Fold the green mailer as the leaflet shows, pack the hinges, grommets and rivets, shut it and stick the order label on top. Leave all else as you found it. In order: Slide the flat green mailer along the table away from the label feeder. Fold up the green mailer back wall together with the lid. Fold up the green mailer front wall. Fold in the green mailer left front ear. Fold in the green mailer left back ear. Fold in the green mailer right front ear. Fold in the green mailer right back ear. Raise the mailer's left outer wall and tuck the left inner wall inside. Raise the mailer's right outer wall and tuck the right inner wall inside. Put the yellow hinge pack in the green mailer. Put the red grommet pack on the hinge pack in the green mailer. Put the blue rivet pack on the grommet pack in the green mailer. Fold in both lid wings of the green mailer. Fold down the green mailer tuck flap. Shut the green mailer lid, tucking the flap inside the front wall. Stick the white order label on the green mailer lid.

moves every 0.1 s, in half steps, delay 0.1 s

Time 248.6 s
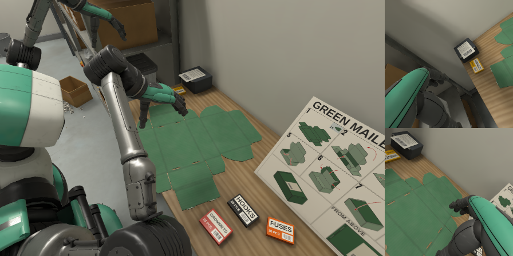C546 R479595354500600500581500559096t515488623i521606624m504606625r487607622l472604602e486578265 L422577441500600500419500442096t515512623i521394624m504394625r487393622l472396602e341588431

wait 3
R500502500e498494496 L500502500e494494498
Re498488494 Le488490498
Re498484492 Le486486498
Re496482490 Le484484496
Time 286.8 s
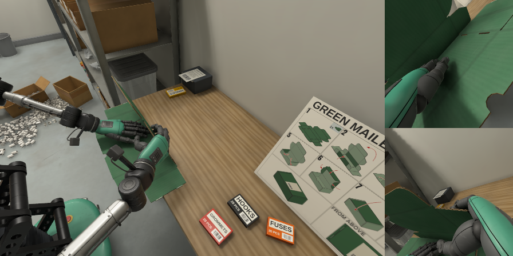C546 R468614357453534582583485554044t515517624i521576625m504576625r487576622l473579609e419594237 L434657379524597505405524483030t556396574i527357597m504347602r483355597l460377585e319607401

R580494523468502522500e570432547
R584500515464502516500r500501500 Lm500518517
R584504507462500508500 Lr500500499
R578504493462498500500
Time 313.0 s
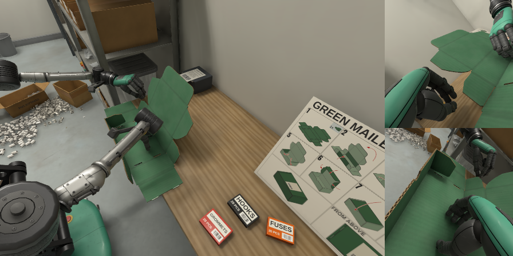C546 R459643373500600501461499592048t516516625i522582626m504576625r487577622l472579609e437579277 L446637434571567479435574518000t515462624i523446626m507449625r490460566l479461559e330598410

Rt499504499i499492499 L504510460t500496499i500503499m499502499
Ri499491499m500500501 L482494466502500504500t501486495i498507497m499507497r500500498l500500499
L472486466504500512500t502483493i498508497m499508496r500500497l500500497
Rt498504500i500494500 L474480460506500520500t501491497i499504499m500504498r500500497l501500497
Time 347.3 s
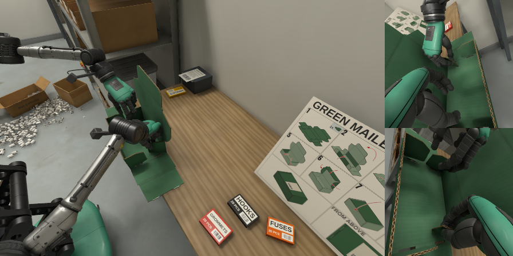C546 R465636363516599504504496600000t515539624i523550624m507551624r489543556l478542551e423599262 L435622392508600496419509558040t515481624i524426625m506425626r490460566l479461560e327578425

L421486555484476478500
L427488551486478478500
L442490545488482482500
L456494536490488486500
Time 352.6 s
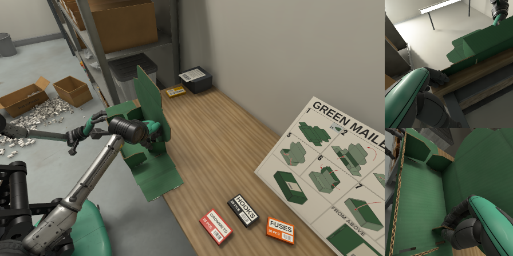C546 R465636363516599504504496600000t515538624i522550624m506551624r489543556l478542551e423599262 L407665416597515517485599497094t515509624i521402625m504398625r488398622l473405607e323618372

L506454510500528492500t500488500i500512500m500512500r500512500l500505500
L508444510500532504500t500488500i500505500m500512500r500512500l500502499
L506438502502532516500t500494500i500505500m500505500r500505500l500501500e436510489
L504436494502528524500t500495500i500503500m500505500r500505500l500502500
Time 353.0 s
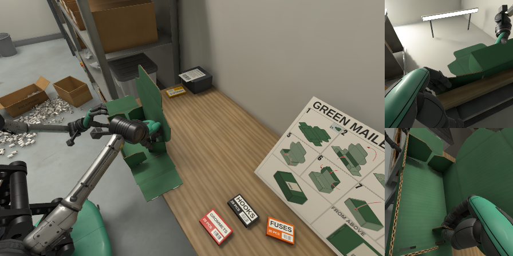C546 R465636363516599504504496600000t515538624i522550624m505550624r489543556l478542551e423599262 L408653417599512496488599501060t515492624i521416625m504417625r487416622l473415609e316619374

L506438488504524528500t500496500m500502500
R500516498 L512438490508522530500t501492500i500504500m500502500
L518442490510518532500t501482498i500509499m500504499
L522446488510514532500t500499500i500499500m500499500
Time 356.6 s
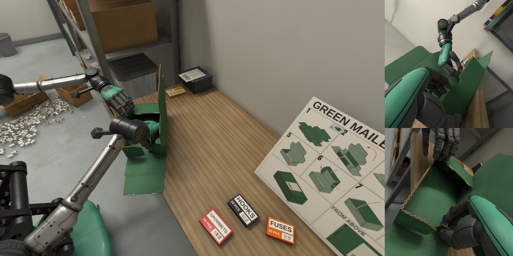C546 R466636363515599503505496600000t517537624i526550624m508548624r489543556l478542551e423599262 L433633396556575465451564559050t515487624i521419625m504423625r487418622l473417609e316608401

L468500458500474500500m500497500r500501500
L468500458500472498500m500497500
Rt502530485i496487493m498490494 L472498458500474498500
L476498460500476500500
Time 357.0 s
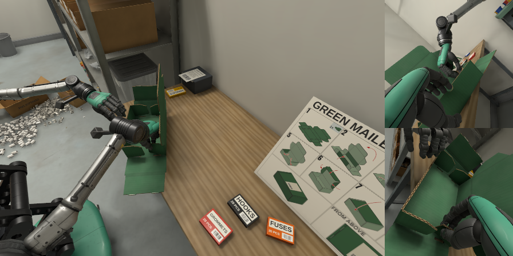C546 R466636363515599503505496600000t517538624i524551625m506549625r489543556l478542551e423599262 L427633389561575476441564549051t515487624i521420626m504421625r487419622l473417609e303610397

L480500462500478500500
Rm497488493 L484500468500480500500
L490500476500486498500
L494498484500492498500
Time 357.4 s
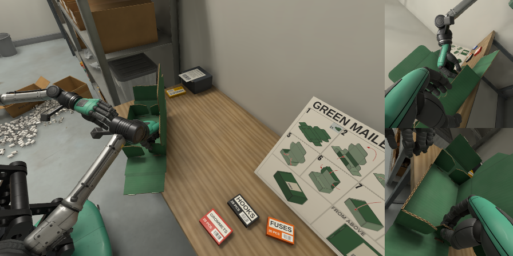C546 R466636363515599503505496600000t517538624i524552624m506549624r489543556l478542551e423599262 L422633381565575487433564538052t515487624i521420626m504420625r487419622l473417609e292611392

Ri496486493m500490495 L496500490498496500500
Rm501491496
L500500500500500500500
Rt501529486i497484492m498488494
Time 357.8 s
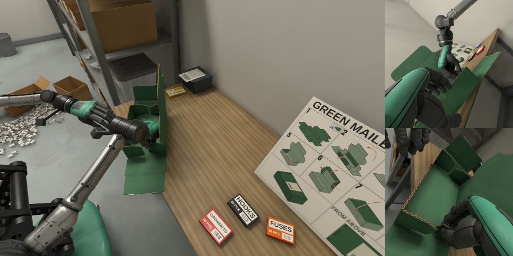C546 R466636363515599503505496600000t517539624i522552624m507549625r489543556l478542551e423599262 L421633380565575489432564536052t515487624i521420626m504420625r487419622l473417609e291611390

hold
hold
Ri496487494m499490495
L498500500
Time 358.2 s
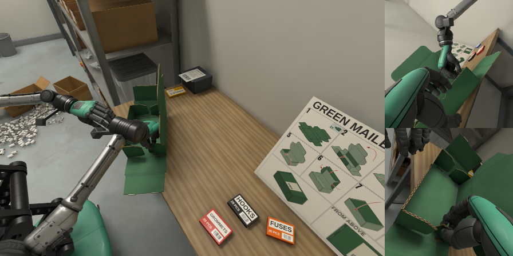C546 R466636363515599503505496600000t517538624i525551624m505549625r489543556l478542551e423599262 L421632380565575489432565536052t515487624i521420626m504420625r487419622l473417609e291611390

hold
hold
hold
L510490504500496510500t500494500i500506499m500505500r500506500l500506500
L518482508498490520500t500489500i500512499m500511500r500511500l500512500
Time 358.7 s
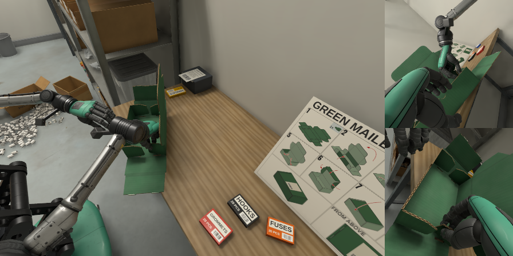C546 R466636363515599503505496600000t516538624i525552624m505549625r489543556l478542551e423599262 L421632380565575489432564536052t515487624i521420626m504420625r487419622l473417609e291611391

L526476516496486526500t500496500i500502500m500501500r500506500l500506500
L528476520496484530500t501486498i500506499m500503499r500505500l500504500
Rt500529486i495486493 L528476524496482530500t500499500i500503500m500503500r500503500l500503500
L528478524496482532500t500498500m500504500r500504500l500503500
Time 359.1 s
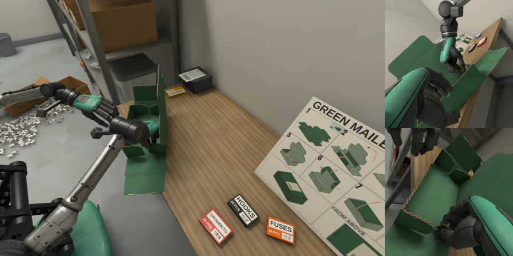C546 R466636363515599503505496600000t516538624i524552624m505549625r489543556l478542551e423599262 L426628383550586493417550527032t516475623i521429625m504426625r487428622l473426609e302614388

Ri496484492 L530482524496482532500t499501501m500504501
Ri498482491 L530484522494482532500t500494499i500502500m500501500
L528490520492482532500t501481495i500509498m500504499
Ri496485492 L528494520492482532500t500499500i500501500m500501500
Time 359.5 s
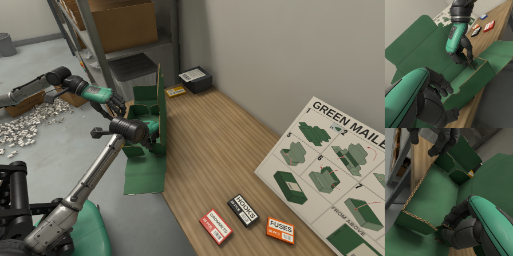C546 R466636363515599503505496600000t516538624i524551624m505549625r489543556l478542551e423599262 L431625388529596494405530513026t515472624i521432625m504431625r487431622l473429609e317614389

Ri495486493 L528500520492482530500t499506502i500498501
Ri494489494 L528504520492482530500t499511503
L526508520492484528500
Ri497485493m500489494 L524512518492484526500e552474519
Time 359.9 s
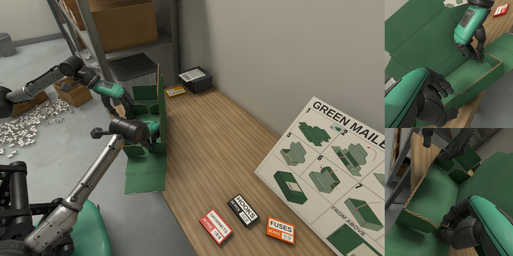C546 R465636363515599503505496600000t515538624i523551624m505550626r489543556l478542551e423599262 L435625391510599490401510501026t515473624i521432626m504431625r487431622l473429609e329611391

L520524512494488520500e532476524
L514536510496492512500e516486514
L508546506
Ri498484492m498488493 L506550502
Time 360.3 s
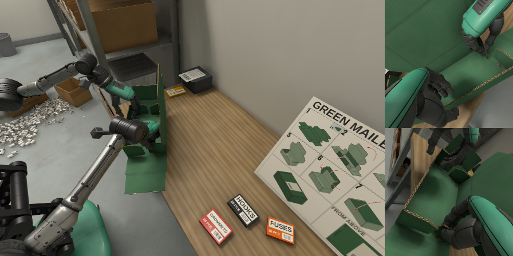C546 R465636363514599503505496600000t515538624i521551624m507550625r489543556l478542551e423599262 L439630394496599486400495492028t515475625i521432626m504431625r487431622l473429609e336607394

L504550500
L504546498
Ri497485493m501489494 L504530500
L502510500
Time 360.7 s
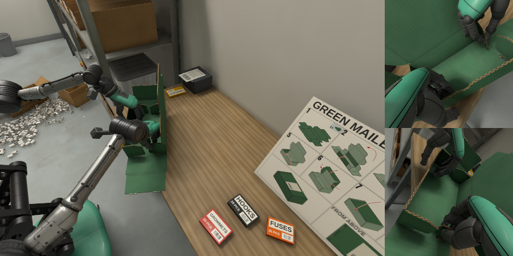C546 R465636363514599503505496600000t515538624i523551624m503549625r489543556l478542551e423599262 L440641394496599485400495492028t515475625i521432626m504431625r487431622l473429609e335608392

hold
Rt501529486i496487493
hold
hold
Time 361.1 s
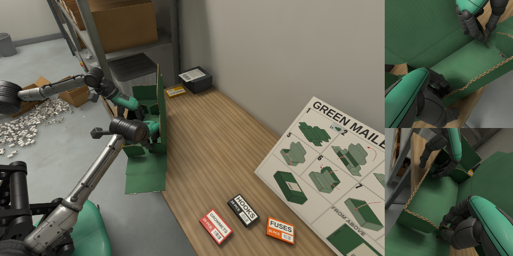C546 R465636363514599503505496600000t515538624i525550624m503549625r489543556l478542551e423599262 L440642394496599486400495492028t515475625i521432626m504431625r487431622l473429609e335608392

Ri494490495
Lt500498500i500502500m500501500r500501500l500501500
Rt501530486i495488494m502489493 Lt500494500i500506500m500505500r500505500l500505500
Ri497485492m502488493 Lr500505500
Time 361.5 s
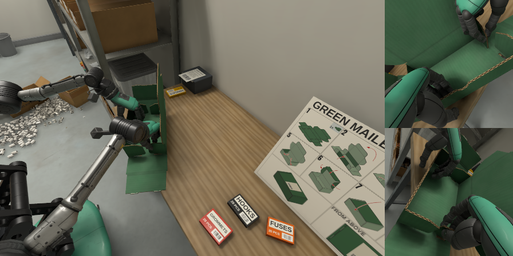C546 R465636363514599503505496600000t514538624i522551624m503550626r489543556l478542551e423599262 L440642394496599486400495492028t515475625i521432626m504432625r487432622l473429609e335608392

Lt500494500i500506500m500505500r500505500l500505500
Ri495487493 Lt500495500i500506500m500505500r500505500l500505500
Lt500495500i500506500m500505500r500505500l500505500
Lt500495500i500507500m500505500r500505500l500505500
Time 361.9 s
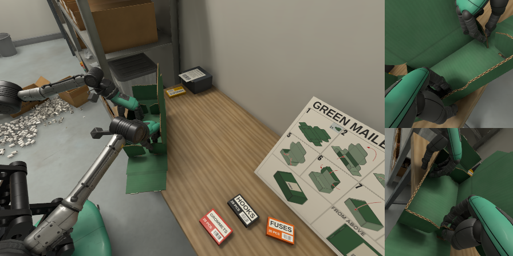C546 R465636363514599503505496600000t514538624i524550624m503550625r489543556l478542551e423599262 L440642394496599486400495492012t515467625i521441626m504439625r487439622l472436609e335608392

Lt500495500i500507500m500505500r500506500l500505500
Lt500495500i500506499m500505500r500506500l500505500
Lt500498500m500505500r500506500l500505500
Lt500500499m500505500l500505500
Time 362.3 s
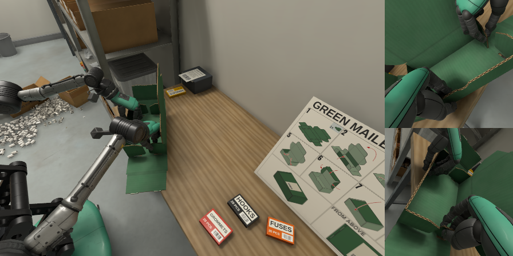C546 R465636363514599503505496600000t514538624i524550624m503550625r489543556l478542551e423599262 L440642394496599486400495492002t515463625i521447626m504445625r487446622l472443609e335608392

Lt501489497i500508498m500501499r500506500l500508500
Ri495486492m502487492 Lt503476490i499513495m500503497
Lt504465484i498519492m500506496r501505498l501504500
Lt504466483i498519491r502507497
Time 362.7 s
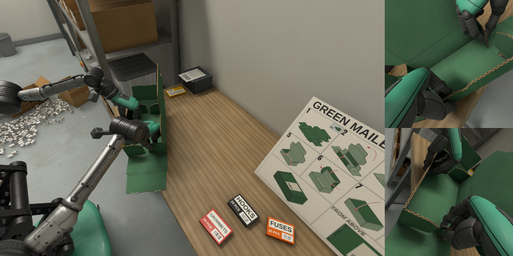C546 R466636363514599503505496600000t514538624i525549623m504550625r489543556l478542551e423599262 L440642394496599486400495492000t515462625i521449626m504448624r487449623l472451609e335608392

Ri494487494m500488494
Ll501502499
Rt502530486i495486493m500488493 Lr501507497
Ri501484492m501486492 Ll500501499
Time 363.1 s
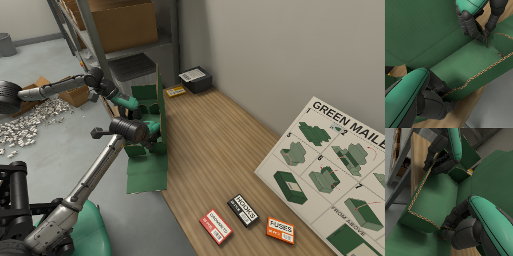C546 R465636363514599503505496600000t513538624i517550624m503550626r489543556l478542551e423599262 L440642394496599486400495492000t515461624i521449626m503448624r487449623l472451609e335608392

hold
hold
Ri495486492m499488493 L498500498500498500500
L496500496500496500500m501504498r502507496
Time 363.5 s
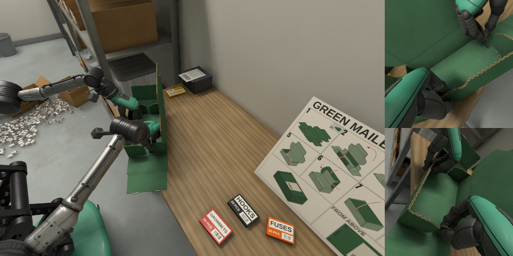C546 R466636363514599503505496600000t515538624i524549624m507550625r489543556l478542551e423599262 L440642394496599486400495492000t515461625i521449626m503448624r487450623l472451609e335608392

R498502502 L492500490500492500500
R500502502i494487493m501487492 L488500486500486500500
L484500480500482500500
R500502504 L482500474500480500500
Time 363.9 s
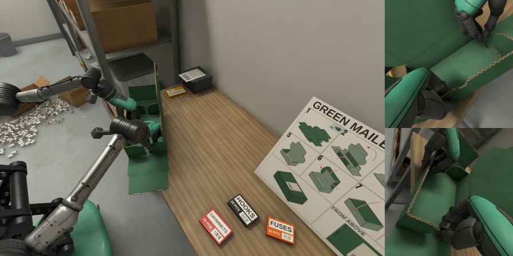C546 R466636363514599503505496600000t514537624i525549623m504550625r489543556l478542551e423599262 L439642393497599485401495487000t515461624i521449626m504448624r488450622l472451609e333610391

R502502504 L480500470500478500500
R502502504 L480500466500474502500e480512482
R502502504 L480500464502474502500e482508494
R502502504t504530486m501485491 L482500464502474500500e484508492
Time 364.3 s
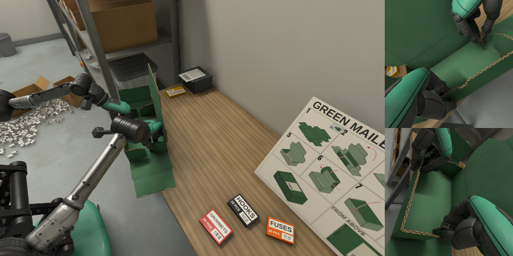C546 R466636364514599503505496600000t513538624i523549624m504550625r489543556l478542551e423599263 L435642387499599485404495471000t515461624i521449626m504448624r488450622l472451609e329613387

R502504504 L486500466500474500500e488508490
R502504504 L488498466498476500500e494502494
R502504504m499486492 L490500470500480500500m500503499e498502496
L494500474500482502500
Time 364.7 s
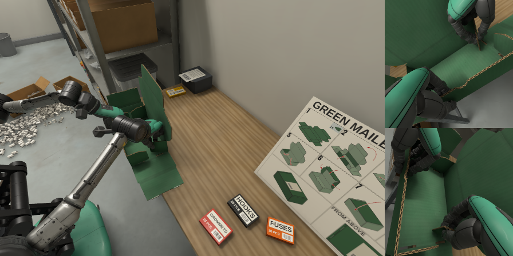C546 R467636364515599503505496600000t514538624i523549624m506550625r489543556l478542551e424599264 L431642379502599485411495454000t515461624i521449626m504448624r488449622l472451609e326614385

Rm499487493 L496500482500486502500
R500504502 L498500488500492500500e502498500
L500500494e502496510
Rt505530486m500485491 L500500498500498500500
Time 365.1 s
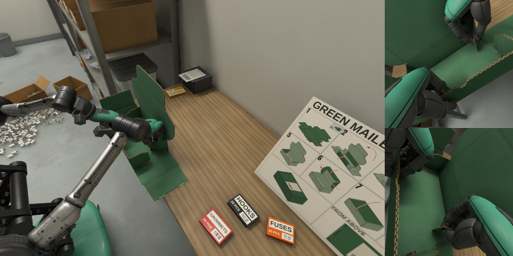C546 R467636365515599503505496600000t513538624i523549623m504551626r489543556l478542551e424599264 L430642375503599485416495446000t515461624i521449626m504448625r488449622l472451609e326615384

hold
hold
R500508500 Lt503471486i499517492r501506497
R498510500m498487492 L502498502t501486495i499508497m500501499r500503498
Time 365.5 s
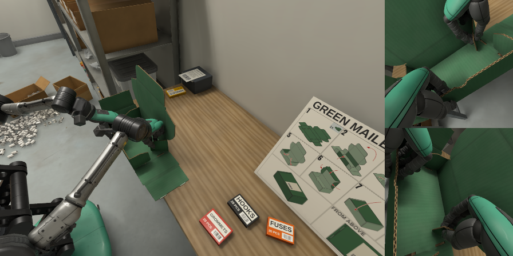C546 R467636365515599503505496600000t514538624i523549623m507550626r489543556l478542551e424599264 L430642374504599485416495445000t515461624i520448626m504448625r488449622l472451609e326615385

R498512500 Lt500501500i501500500m500499500r500499500l500499500
R498514500 L500498502i501499500
R500516500 Lt500501500i501498500m500498500r500498500l500498500
R500516500 L500492500t500501500i500498500m500498500r500498500l500497500
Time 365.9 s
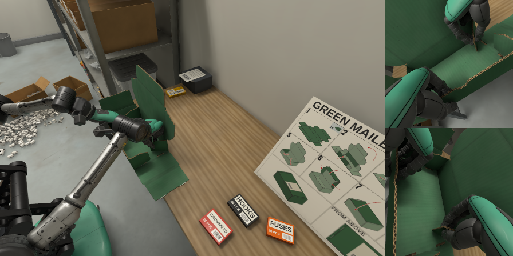C546 R467636365515599504505495600000t514538624i523549624m507550625r489543556l478542551e424599264 L430642374504599485416495445002t515463625i520446626m504446625r487448622l472450609e326615385

R500516500 L502466500t500503500i500496500m500496500r500496500l500496500
L500434500t500509499i500487500m500490500r501489500l499488500
L494412504502504500500t500514499i500485499m500488500r500485500l499485501
Rt506530486 L486406508504510496500t500517499i500483499m500487500r500483500l500482501
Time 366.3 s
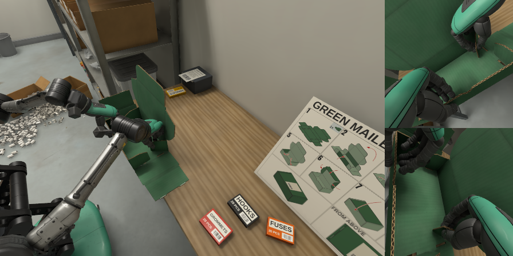C546 R467636365515599504505495600000t514538624i523549624m507550625r489543556l478542551e423599264 L429632374504599486416495445015t515469624i520438626m504439624r488440622l471442609e328614385

L472428520508518490500t500517500i500484500m500486501r500483499l501483501
L460458528512526486500t500510500m500486501r500487499l500487500
L452476533514530484500l501490499
L452478533514532482500
